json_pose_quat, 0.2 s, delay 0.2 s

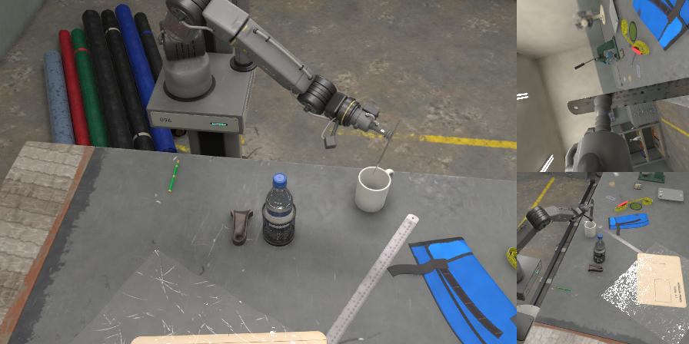R 425 565 258, 46 88 -14, -5 -13 -99, 0. Base. Camera 1271 387 1104, -64 -9 -76, -13 99 -2
{"arm": {"position": [0.425, 0.565, 0.258], "rotation": [0.637, -0.733, 0.175, -0.161], "gripper": 0.000}, "base": [0.000, 0.000, 0.000]}

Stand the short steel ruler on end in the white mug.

{"arm": {"position": [0.424, 0.571, 0.247], "rotation": [0.659, -0.711, 0.179, -0.169]}}
